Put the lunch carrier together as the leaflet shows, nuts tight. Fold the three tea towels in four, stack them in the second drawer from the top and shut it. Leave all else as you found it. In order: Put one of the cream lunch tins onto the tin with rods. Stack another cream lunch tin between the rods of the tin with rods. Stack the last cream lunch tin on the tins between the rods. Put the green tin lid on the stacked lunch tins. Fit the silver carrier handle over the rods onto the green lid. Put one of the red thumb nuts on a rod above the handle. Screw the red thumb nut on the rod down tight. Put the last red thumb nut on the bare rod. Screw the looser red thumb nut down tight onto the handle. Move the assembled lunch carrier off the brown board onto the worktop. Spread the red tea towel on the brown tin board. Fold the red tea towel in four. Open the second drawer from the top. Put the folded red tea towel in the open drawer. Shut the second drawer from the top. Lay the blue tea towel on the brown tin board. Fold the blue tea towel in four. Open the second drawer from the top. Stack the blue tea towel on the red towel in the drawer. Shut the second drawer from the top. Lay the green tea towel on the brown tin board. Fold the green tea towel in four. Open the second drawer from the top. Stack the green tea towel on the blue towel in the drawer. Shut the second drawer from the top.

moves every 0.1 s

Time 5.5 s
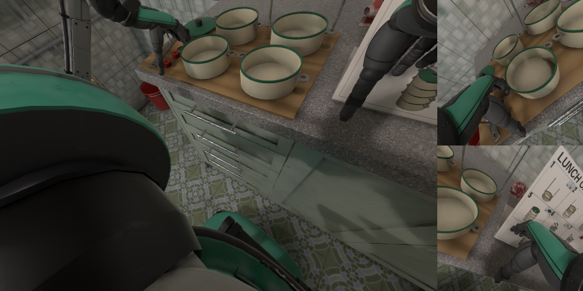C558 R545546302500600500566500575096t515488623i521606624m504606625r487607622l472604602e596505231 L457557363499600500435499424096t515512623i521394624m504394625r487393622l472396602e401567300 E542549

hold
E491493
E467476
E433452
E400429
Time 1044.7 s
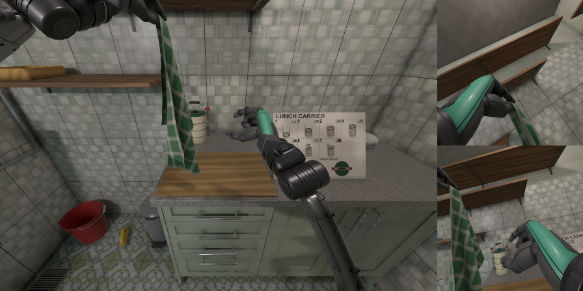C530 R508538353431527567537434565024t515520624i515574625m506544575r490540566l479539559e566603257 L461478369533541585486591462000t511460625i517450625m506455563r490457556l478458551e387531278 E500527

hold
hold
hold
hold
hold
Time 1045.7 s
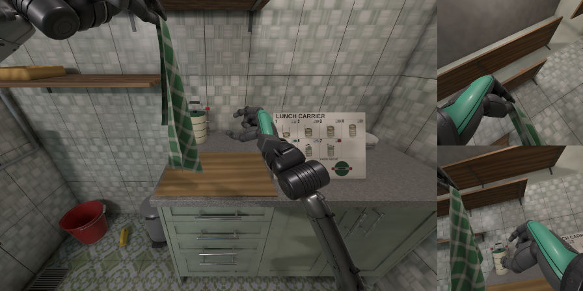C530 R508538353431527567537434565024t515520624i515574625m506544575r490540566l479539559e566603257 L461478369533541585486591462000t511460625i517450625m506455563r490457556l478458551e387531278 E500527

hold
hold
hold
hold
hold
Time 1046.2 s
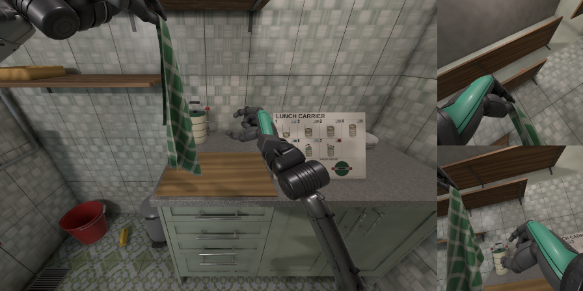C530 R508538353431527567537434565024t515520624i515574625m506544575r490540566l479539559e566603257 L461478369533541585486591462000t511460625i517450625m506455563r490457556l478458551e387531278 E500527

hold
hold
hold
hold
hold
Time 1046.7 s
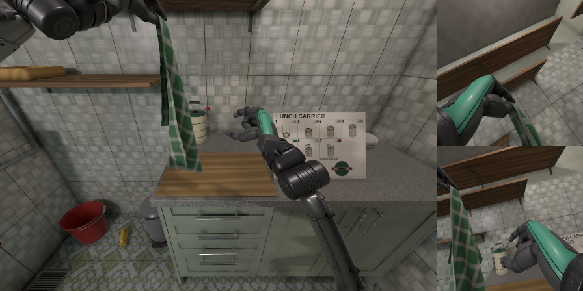C530 R508538353431527567537434565024t515520624i515574625m506544575r490540566l479539559e566603257 L461478369533541585486591462000t511460625i517450625m506455563r490457556l478458551e387531278 E500527

hold
hold
hold
hold
hold
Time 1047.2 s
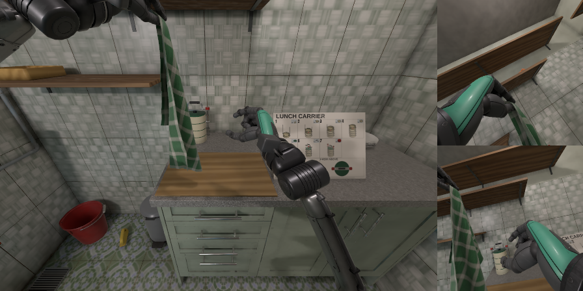C530 R508538353431527567537434565024t515520624i515574625m506544575r490540566l479539559e566603257 L461478369533541585486591462000t511460625i517450625m506455563r490457556l478458551e387531278 E500527

hold
hold
hold
hold
hold
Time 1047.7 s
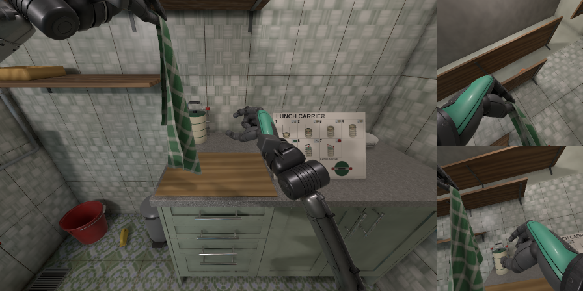C530 R508538353431527567537434565024t515520624i515574625m506544575r490540566l479539559e566603257 L461478369533541585486591462000t511460625i517450625m506455563r490457556l478458551e387531278 E500527

hold
hold
hold
hold
hold
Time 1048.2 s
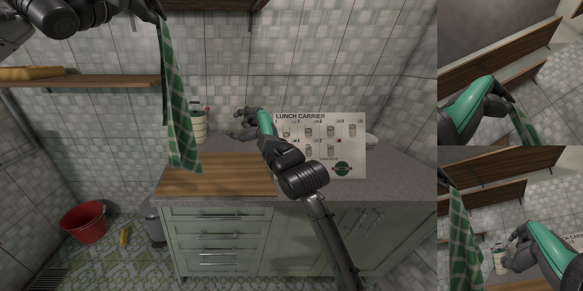C530 R508538353431527567537434565024t515520624i515574625m506544575r490540566l479539559e566603257 L461478369533541585486591462000t511460625i517450625m506455563r490457556l478458551e387531278 E500527

hold
hold
hold
hold
hold
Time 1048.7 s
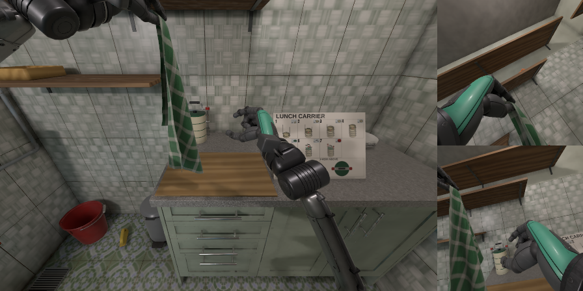C530 R508538353431527567537434565024t515520624i515574625m506544575r490540566l479539559e566603257 L461478369533541585486591462000t511460625i517450625m506455563r490457556l478458551e387531278 E500527

hold
hold
hold
hold
hold
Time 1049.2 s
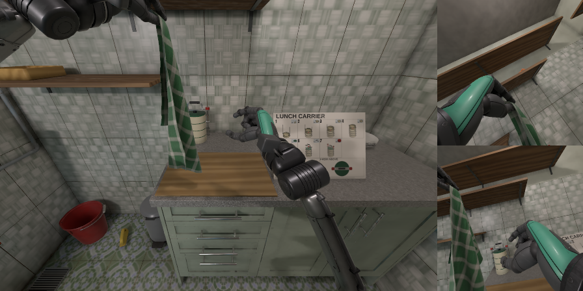C530 R508538353431527567537434565024t515520624i515574625m506544575r490540566l479539559e566603257 L461478369533541585486591462000t511460625i517450625m506455563r490457556l478458551e387531278 E500527

hold
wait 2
R499502499499501501500
R497504498498501502500e499501497
R494508496496501505500e499502495
R492511494495502507500e495504492
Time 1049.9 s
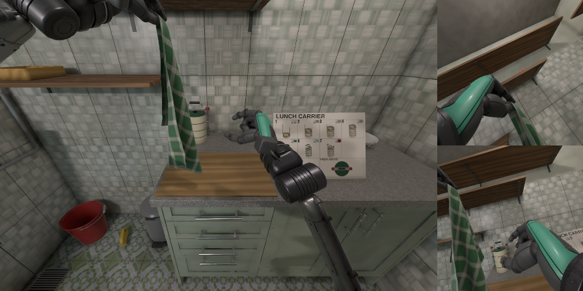C530 R506540352431527567540437567024t515520624i515574625m506544575r490540566l479539559e565604256 L461478369533541585486591462000t511460625i517450625m506455563r490457556l478458551e387531278 E500527

R490515493493503509500e489506488
R487518492492503511500e487507486
R487519491491503511500e486506486
R487519491491504511500e486506486
R487517492491504511500e487504488
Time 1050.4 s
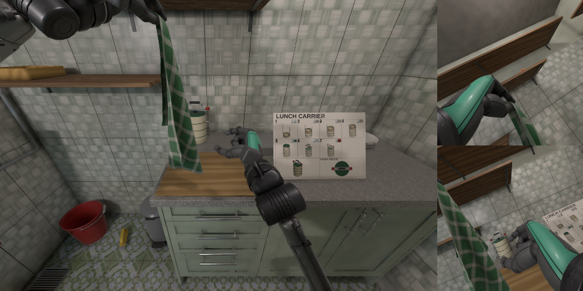C530 R501548349430524567553455571024t515520624i515574625m506544575r490540566l479539559e558607249 L461478369533541585486591462000t511460625i517450625m506455563r490457556l478458551e387531278 E500527

R487517493491503511500e489503490
R487517494491503511500e490502492
R486517494492503511500e492502495
R482518494493503509500e496501499
R479519495493503508500e499499503
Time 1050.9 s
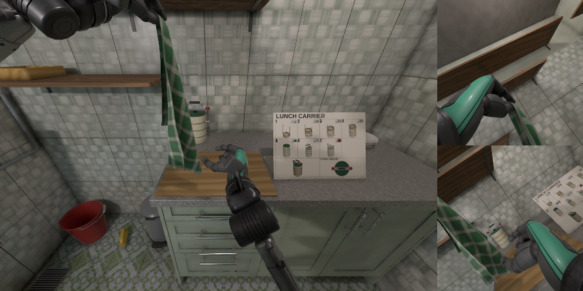C530 R492558345430520569566480573024t515520624i515574625m506544575r490540566l479539559e554608245 L461478369533541585486591462000t511460625i517450625m506455563r490457556l478458551e387531278 E500527

R476519496494502507500e500497508
R476519497494502507500e500497511
R478517498494502507500e498498511
R481513499495502506500e496497510
R486509499497501504500e498497509
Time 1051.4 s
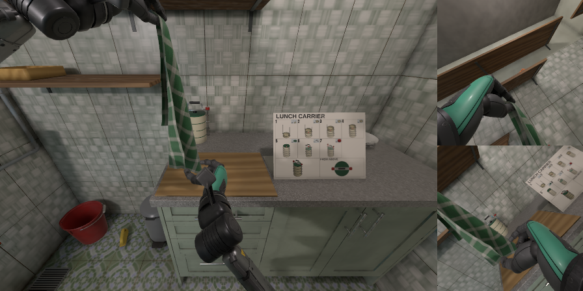C530 R480568343431518570570497571024t515520624i515574625m506544575r490540566l479539559e552607250 L461478369533541585486591462000t511460625i517450625m506455563r490457556l478458551e387531278 E500527

R492505499498500502500e501498507
R497502499499500501500e501499504
hold
R500500500
hold
hold
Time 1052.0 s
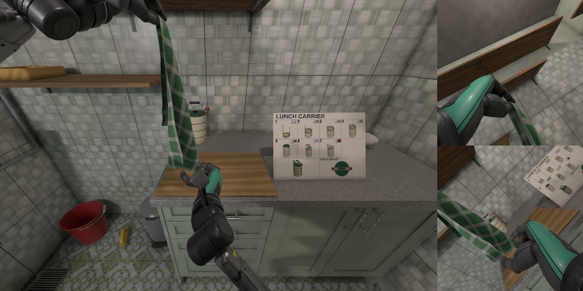C530 R478569343430517570571500571024t515520624i515574625m506544575r490540566l479539559e553607252 L461478369533541585486591462000t511460625i517450625m506455563r490457556l478458551e387531278 E500527

R499500501e502499504
R498500501t500501500e504498508
R496500503i500499500e503496510
R494501505t500502500i500498500e501496512
R491501506t500504500i500496500m500500499e499495513
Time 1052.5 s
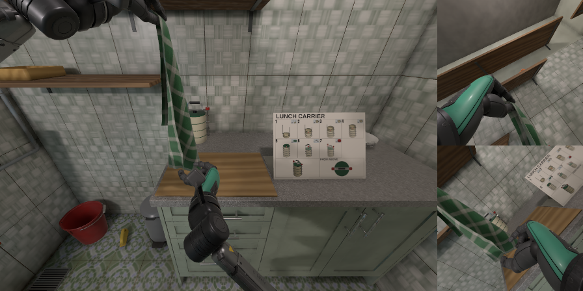C530 R476570345431517570571500571022t515521624i515573625m506543575r490540566l479539559e554605256 L461478369533541585486591462000t511460625i517450625m506455563r490457556l478458551e387531278 E500527

R490502508t500502500i500499500e497495513
R489500508t500503500i500497500e494495511
R489501508t500508499i501492499m500500498r500500498l500500498
R490501508t500501500i500499500m500500501r500500501l501500500
R490502508t500506499i500494499m500500499r500500499l501500499
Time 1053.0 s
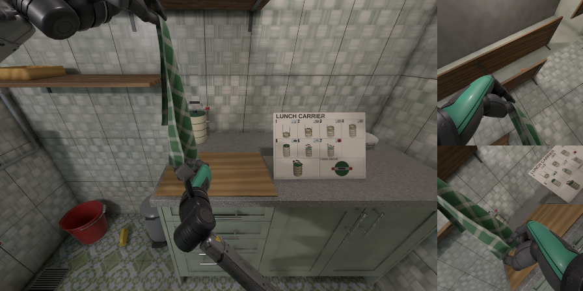C530 R470570349430517570571500571014t515527624i515568625m506543573r490540565l479539559e550603261 L461478369533541585486591462000t511460625i517450625m506455563r490457556l478458551e387531278 E500527

R491501507t500498501i500501501m500500502r500500501l500500501
R493501506t500498500i500501500l500500501
R495501504t500497501i500502501
R497500502t500499500
hold
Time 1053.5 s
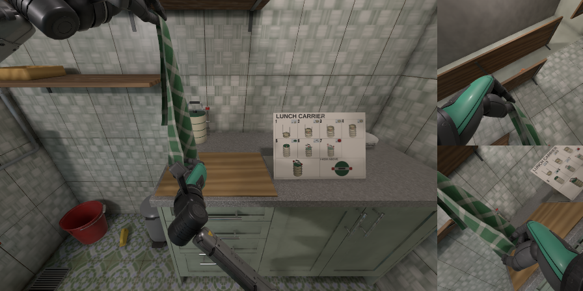C530 R467571352430517570571500571016t515525624i515569626m506543574r490540566l479539560e547602262 L461478369533541585486591462000t511460625i517450625m506455563r490457556l478458551e387531278 E500527

hold
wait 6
R500500501t500501500i500497499
R500500502t500506499i500493498m500500499r500500499l500500499
R500500502t500502500i500496500m500501500r499500500l501500500
Rt500504500i500497500r500500501l501500500
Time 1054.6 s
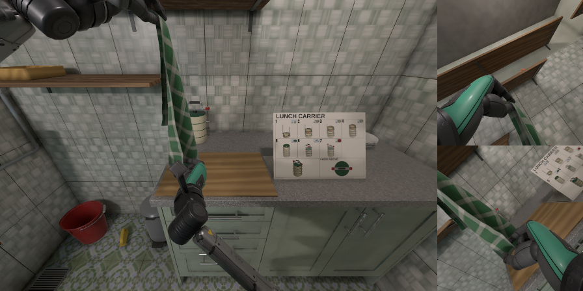C530 R467571353430517570571500571010t515529624i516564625m506544574r490540566l479539559e547602262 L461478369533541585486591462000t511460625i517450625m506455563r490457556l478458551e387531278 E500527

R500500501t500501500i500501500r500500501
Rt501508498i501494498m500500498r500500498l500501499
Rt500503500i500496500m500499500r500500499l499500500
R500499500t500502500i500498500
Rt500506499i500494499m500500498r500500498l500500499
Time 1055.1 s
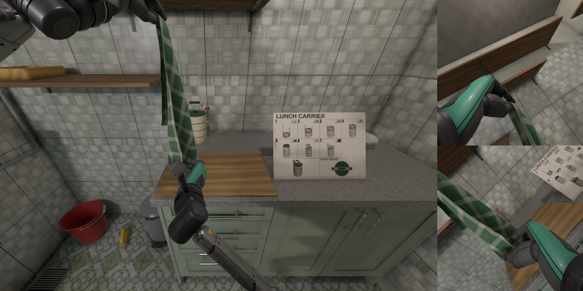C530 R467571353430517570571500571003t516533624i516561625m506543574r490540565l478539559e547602263 L461478369533541585486591462000t511460625i517450625m506455563r490457556l478458551e387531278 E500527

Rt499500501i499500501m500500501r500500501l501500500
Rt500503499i500497499m500501500r500500501
Rt500497501i500502501m500500502
R501500500t500503501i500497501
Rt500502501i500499501
Rt499504500i500496500
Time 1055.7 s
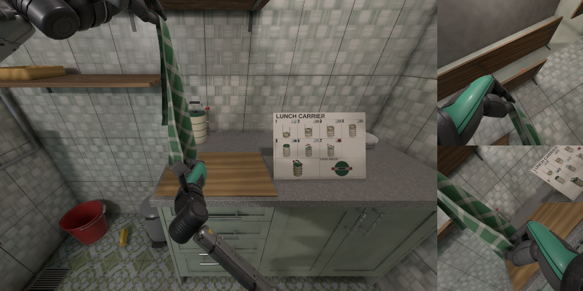C530 R467571353430517570571500571000t515536625i516558626m506543574r490540566l479539559e547602263 L461478369533541585486591462000t511460625i517450625m506455563r490457556l478458551e387531278 E500527

Rt500505500i501494500
Rt500505500
Ri501494499
Rt500506500i501493498
Rt500507499
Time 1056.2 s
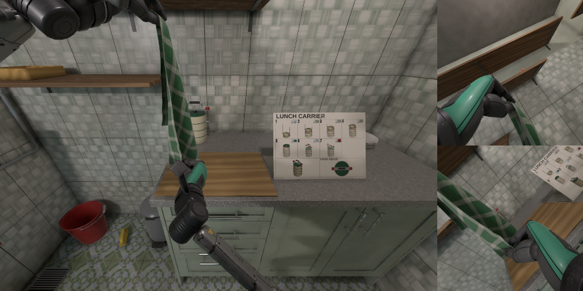C530 R467571353430517570571500571000t515540625i516554626m506543574r490540566l479539559e547602263 L461478369533541585486591462000t511460625i517450625m506455563r490457556l478458551e387531278 E500527

Ri501496499
Rt501509497i502490497m500500499
Rt502515494i503483494m500500497r500500497l500500498
Rt502521491i504478491
Rm500500497r500500497l501500497
Ri503480492m500500497r500500497l501501497
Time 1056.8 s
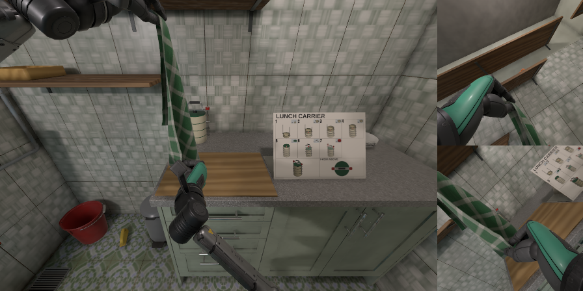C530 R467571353430517570571500571000t515540625i516552626m506543571r490540563l479539557e547602263 L461478369533541585486591462000t511460625i517450625m506455563r490457556l478458551e387531278 E500527

Rm500500497r500500497
Rm500500497r500500497l500500498
Rm500500497r500500497l500500498
Rm500500497l500500498
Rm500500497r500501497l500501498
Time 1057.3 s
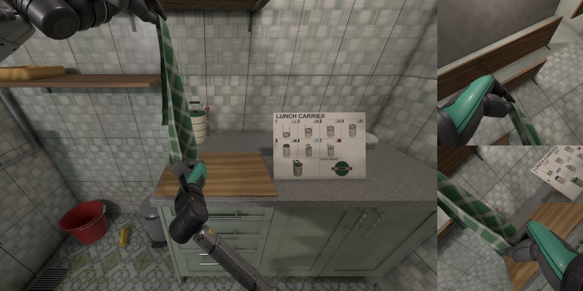C530 R467571353430517570571500571000t515540625i517551626m506544567r490540559l479540554e547602263 L461478369533541585486591462000t511460625i517450625m506455563r490457556l478458551e387531278 E500527

Rm500500497l500501498
hold
Rm500501498r500501499l500501499
Rl500501499
Rr499502499
R501499500
R503499500500500499500 L501501499
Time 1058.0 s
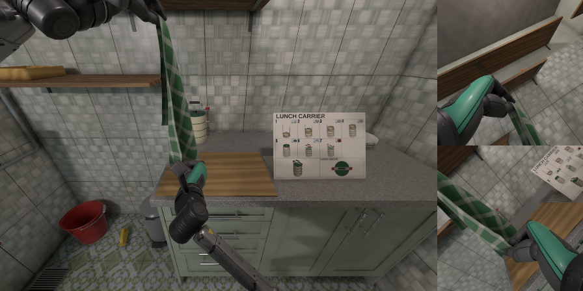C530 R467571353430517570571500571000t515540625i517551626m506545563r490542556l478542551e547602263 L461478369533541585486591462000t511460625i517450625m506455563r490457556l478458551e387531278 E500527

R507498500500500497500 L501502498
R513495499501500494500e514498505 L500504498499499501500
R519494499502500491500e524494511 L500505497
R524493498503499489500e532491514 L502508495499498500500
R528492499503499488500e532492510 L502511494498498500500
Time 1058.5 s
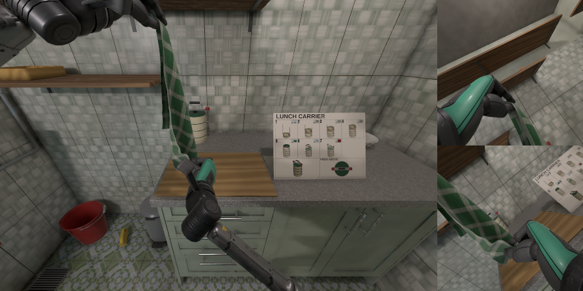C530 R475569353433524570570489571000t515540625i517551626m506545563r490543556l478542551e557600267 L462481368531542585486591460000t511460625i517450625m506455563r490457556l478458551e386532277 E500527

R529491498502500488500e526496502 L502512493498497501500
R528491498503500487500e522497498 L502514492498497501500
R527491498503500487500 L501515491498497501500
R528491498503500487500 L501515492498497501500
R529491499503500487500 L502515493497497501500
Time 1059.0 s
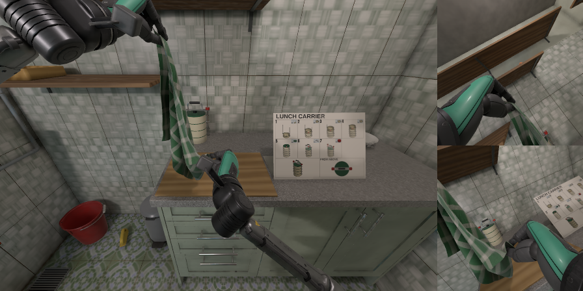C530 R491565352440536571564469570000t515540625i517551626m506545563r490543556l478542551e570597267 L462488364526545585487589457000t511460625i517449625m506455563r490457556l478458551e385534275 E500527

R528492499503500488500 L502516493497497501500
R528491498503500488500e529487500 L502515492498497501500
R528491498503499487500e531485500 L501515492498498501500
R528491498503499487500e530485498 L501516493498498500500
R527492498503500487500e528485496 L501516494498497500500
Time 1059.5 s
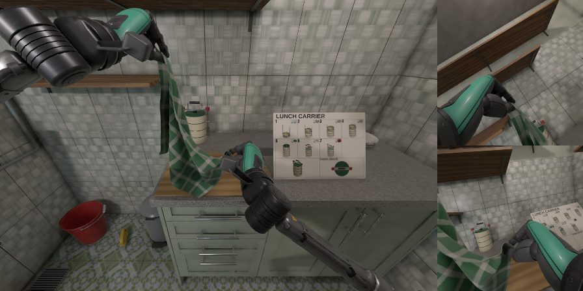C530 R506561351449545573554451568000t514540625i517551626m506545563r490543556l478542551e586591266 L463497360521549585489587452000t511460625i517449625m506455563r490457556l478458551e383537273 E500527

R526491498503500487500e527483496 L502516494498497501500
R526491499503500487500 L502516494498497501500
R525491499503500486500 L501517494498497500500
R524490499503500486500 L501516495499497500500
R523490499503500487500 L501517495499497500500
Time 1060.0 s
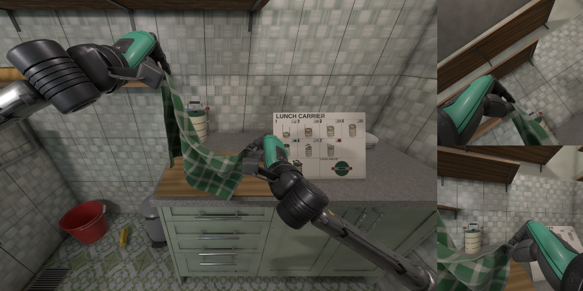C530 R520556350461552576539435565000t514540625i517551626m506545563r490543556l478542551e600581263 L463506357516551584491586450000t511460625i517449625m506455563r490457556l478458551e382539272 E500527

R524489499502500488500 L501517495498497500500
R525487499502500489500e524474491 L502516495498497501500
R525484500502500490500 L501516495499497501500
R524483500502500491500 L502517495499497500500
R524483501502500491500 L501516496499497500500
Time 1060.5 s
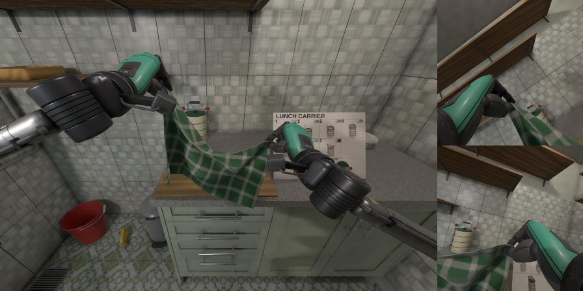C530 R534549350472556578525426562000t514540625i517551625m506545563r490543556l478542551e612568258 L464515354511553584493585447000t511460625i517449625m506455563r490457556l478458551e382543272 E500527

R523482501502500490500 L501516495498497500500e500503500
R522481501502499490500 L501516495e499502498
R522480501503499490500 L501516495499497500500e499504499
R522480501503500489500 L501516496499497500500
R522480501503500489500 L501515496499498500500
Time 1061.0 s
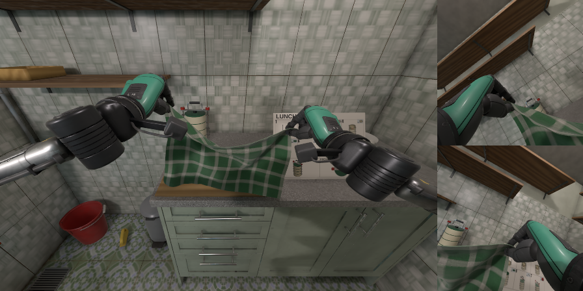C530 R546539351483557580510420559000t513540625i517551625m506545563r490543556l478542551e620554250 L464525352507555583496584445000t511460625i517449625m506455563r490457556l478458551e382545272 E500527

R522481501502500489500 L501513496499498501500
R520483501502500490500 L500510497499498501500
R517485501502500492500 L501507498
R512489500502500494500 L500505499499499500500
R507494500 L500503499
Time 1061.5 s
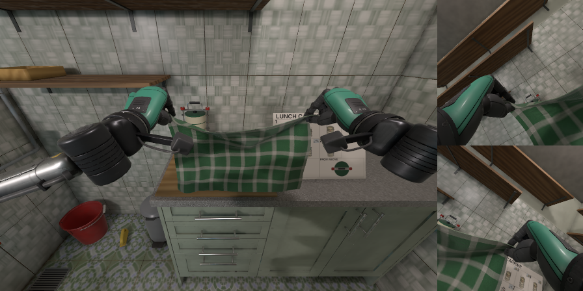C530 R556531351492556583496417556000t513540625i517551625m506545563r490543556l478542551e624543243 L465530350504556583497583444000t511460625i517449625m506455563r490457556l478458551e383547272 E500527

R503497500500500498500
hold
R500499500500500500500 L500500500
R500500500
hold
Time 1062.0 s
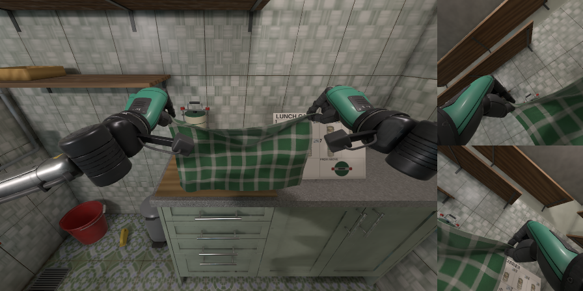C530 R557530351493556583495417556000t513540625i517551625m506545563r490543556l478542551e624542242 L465530350504556583497583444000t511460625i517449625m506455563r490457556l478458551e383547272 E500527

hold
hold
hold
hold
hold
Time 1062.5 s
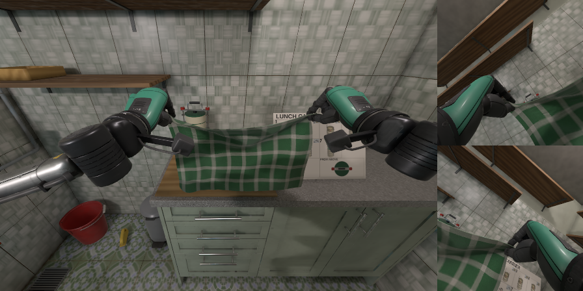C530 R557530351493556583495417556000t513540625i517551625m506545563r490543556l478542551e624542242 L465530350504556582497583444000t511460625i517449625m506455563r490457556l478458551e383547272 E500527

hold
hold
hold
hold
hold
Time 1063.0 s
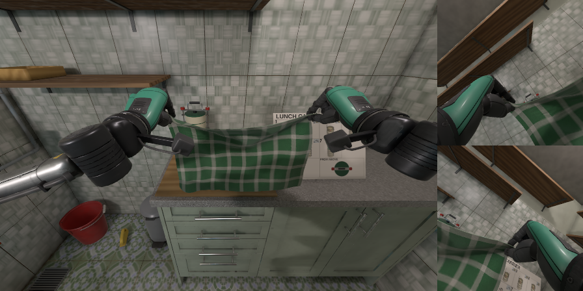C530 R557530351493556583495417556000t513540625i517551625m506545563r490543556l478542551e624542242 L465530350504556582497583444000t511460625i517449625m506455563r490457556l478458551e383547272 E500527

hold
hold
hold
hold
E497503
E484520
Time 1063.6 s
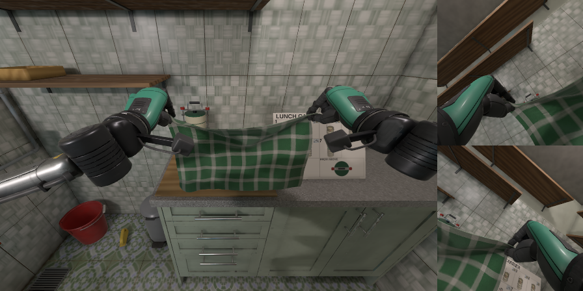C530 R557530352493556583495417556000t513540625i517551625m506545563r490543556l478542551e624542242 L465530350504556582497583444000t511460625i517449625m506455563r490457556l478458551e383547272 E500527

E465543
E452560
E456556
hold
hold
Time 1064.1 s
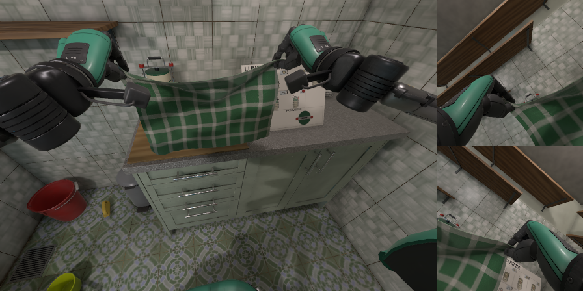C544 R532525364477556580484417554000t513540625i517551625m506545563r490543556l478542551e619537269 L442526345488556582508583444000t511460625i517449625m506455563r490457556l478458551e377542252 E489541

hold
hold
hold
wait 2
B500502500
B500509500
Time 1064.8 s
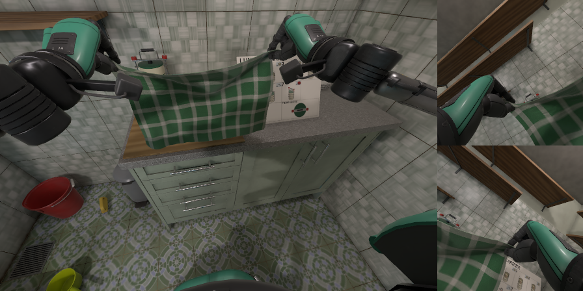C545 R530525364476556579484417554000t513540625i517551625m506545563r490543556l478542551e619537271 L440525344487556582509583444000t511460625i517449625m506455563r490457556l478458551e376542250 E488542

B500520501
B500532501
B499542501
B499548501
B499552502
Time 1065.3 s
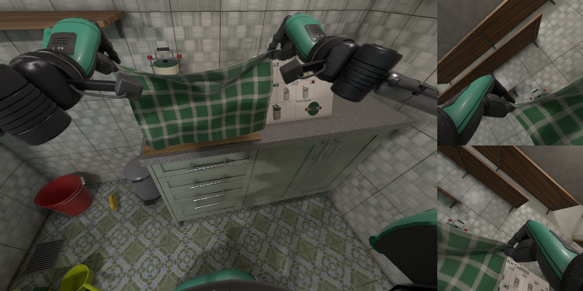C545 R531525364476556579483417553000t513540625i517551625m506545563r490543556l478542551e622537272 L440525344487556582509583444000t511460625i517449625m506455563r490457556l478458551e380542251 E488542

B499553502
B499551501
B499545501
B499539501
B500530501
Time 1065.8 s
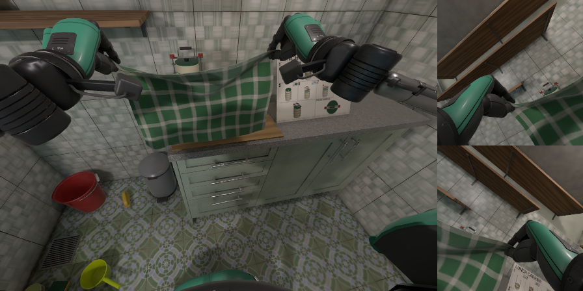C545 R531525364476556579483417553000t513540625i517551625m506545563r490543556l478542551e622537272 L440525344487556582509583444000t511460625i517449625m506455563r490457556l478458551e379542251 E488542

B500519500
B500508500
hold
hold
hold
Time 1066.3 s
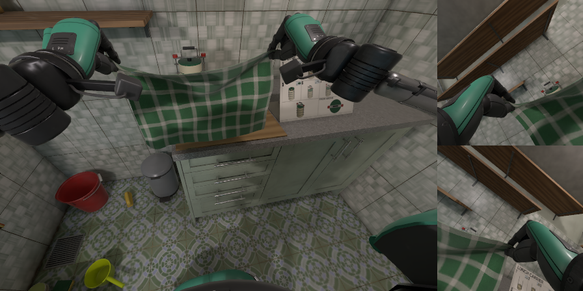C545 R530525364476556579484417554000t513540625i517551625m506545563r490543556l478542551e618537271 L440525344487556582509583444000t511460625i517449625m506455563r490457556l478458551e376542250 E488542

hold
hold
hold
hold
hold
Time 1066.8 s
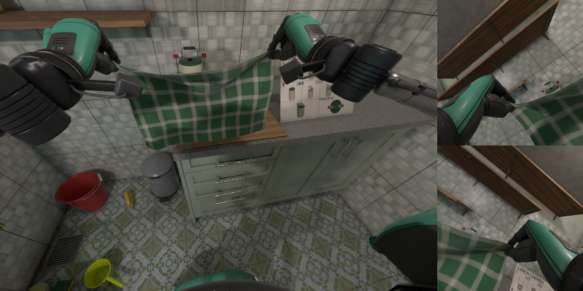C545 R531525364476556579484417554000t513540625i517551625m506545563r490543556l478542551e619537271 L440525344487556582509583444000t511460625i517449625m506455563r490457556l478458551e376542250 E488542

hold
hold
hold
hold
hold
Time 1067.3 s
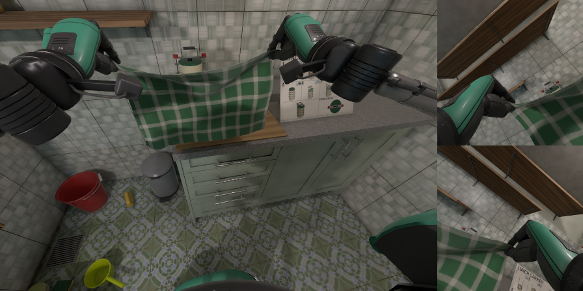C545 R531525364476556579484417554000t513540625i517551625m506545563r490543556l478542551e619537271 L440525344487556582509583444000t511460625i517449625m506455563r490457556l478458551e376542251 E488542

hold
hold
R501502500 L501502500
R503505499 L502505499
R506510499499501500500 L505511499499500500500
R508515498498501500500 L507516499498499500500
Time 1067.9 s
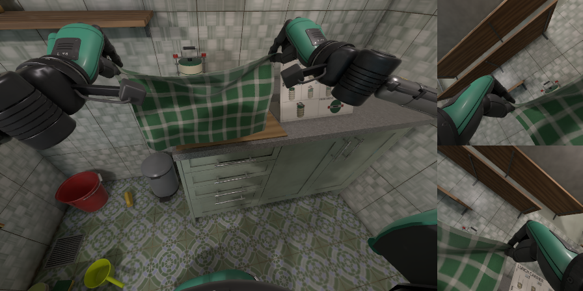C545 R532527364476556579484417554000t513540625i517551625m506545563r490543556l478542551e620534269 L441528344487557581509582444000t511460625i517449625m506455563r490457556l478458551e377543251 E488542

R511520498498501499500 L509520499498499499500
R512522498498501499500 L510522499498499499500
R512523498498501499500 L510524499498499500500
R512524499497502499500 L510524499498499500500
R511524499497502499500 L509524500497499499500e505508506
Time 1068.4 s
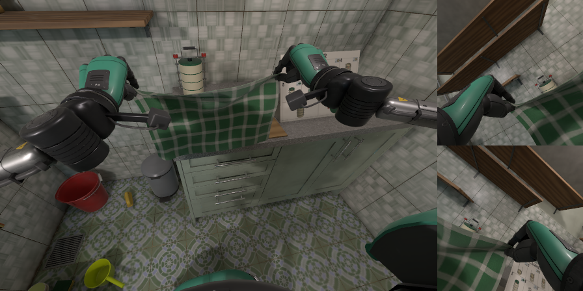C545 R538539363479560577484420558000t513541625i517551625m506545563r490543556l478542551e622525262 L446540343486560579511580441000t511460625i517449625m506455563r490457556l478458551e380550255 E488542

R510524499 L508525501
R509525500498501499500 L507525501498499500500
R508526500497502499500 L507526501497499500500
R507526501 L506525501497499499500
R506526501498501500500 L505526501498499499500
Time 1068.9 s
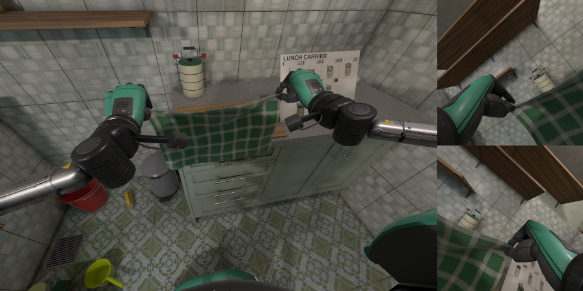C545 R542552363482563575484422561000t513541625i517551625m506545563r490543556l478542551e622524261 L450553344485563576512577438000t511460625i517449625m506455563r490457556l478458551e383555257 E488542

R505526501497501500500 L504526502498499500500e504508501
R504526501497501499500 L504525502498499500500e504507502
R504525502498501499500 L503525504498499499500e505509502
R504526505498501499500 L502526506497499499500e506510502
R502523510498501499500 L501522512e506507503
